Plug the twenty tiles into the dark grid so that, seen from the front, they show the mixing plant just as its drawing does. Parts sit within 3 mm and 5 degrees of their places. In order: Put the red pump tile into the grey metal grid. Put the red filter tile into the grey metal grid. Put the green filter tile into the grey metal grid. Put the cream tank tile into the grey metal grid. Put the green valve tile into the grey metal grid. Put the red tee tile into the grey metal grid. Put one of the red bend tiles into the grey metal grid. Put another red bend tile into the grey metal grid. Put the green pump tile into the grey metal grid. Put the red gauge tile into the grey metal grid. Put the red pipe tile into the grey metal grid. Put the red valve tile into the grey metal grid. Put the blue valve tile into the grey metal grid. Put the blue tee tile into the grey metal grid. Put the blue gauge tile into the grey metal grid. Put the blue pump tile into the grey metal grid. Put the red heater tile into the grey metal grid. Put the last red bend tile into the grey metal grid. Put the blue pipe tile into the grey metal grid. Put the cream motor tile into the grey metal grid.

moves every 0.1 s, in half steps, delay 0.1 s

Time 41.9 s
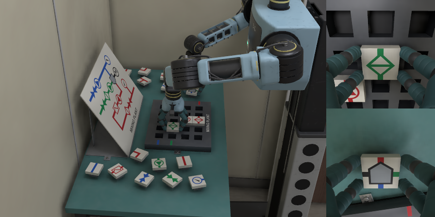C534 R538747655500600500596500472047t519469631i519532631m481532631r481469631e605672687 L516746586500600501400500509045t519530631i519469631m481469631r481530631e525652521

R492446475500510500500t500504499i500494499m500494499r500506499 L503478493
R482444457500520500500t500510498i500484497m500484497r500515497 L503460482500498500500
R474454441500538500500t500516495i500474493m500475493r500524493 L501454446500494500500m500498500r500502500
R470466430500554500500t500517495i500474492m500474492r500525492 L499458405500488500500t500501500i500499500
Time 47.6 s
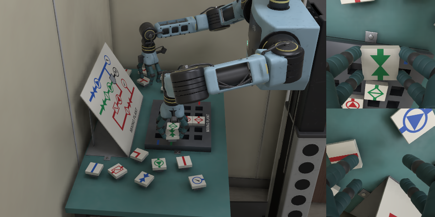C534 R489738668501600499562498422054t519465631i519535631m481535631r481466631e565674680 L514735563500600500400500498042t519529630i519470631m481470631r481529631e525645494

R469514565504478502500 L505504567501516502500
R482512536503488501500 L504504542
hold
hold
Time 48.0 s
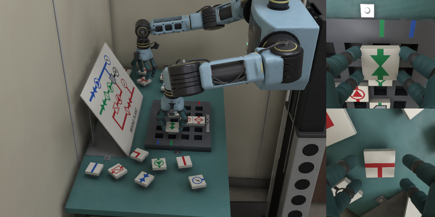C534 R484740679501600499572499431054t519465631i519535631m481535631r481466631e560673678 L515736574500600500400500507042t519529630i519470631m481470631r481529631e524647505

hold
hold
R503498498501500502500
hold
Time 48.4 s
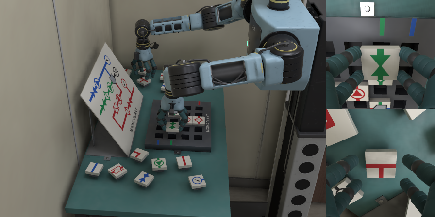C534 R484740679500600500572500431054t519465631i519535631m481535631r481466631e559673677 L515736574500600500400500507042t519529630i519470631m481470631r481529631e524647506

hold
hold
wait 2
R502498496 L502498496500502500500
L501498495
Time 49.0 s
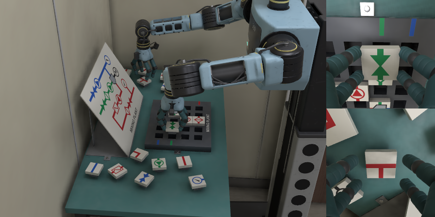C534 R484740679500600500572500431054t519465631i519535631m481535631r481466631e560673678 L515736574500600500400500507042t519529630i519470631m481470631r481529631e524647505

hold
hold
R501498497
L502500499
hold
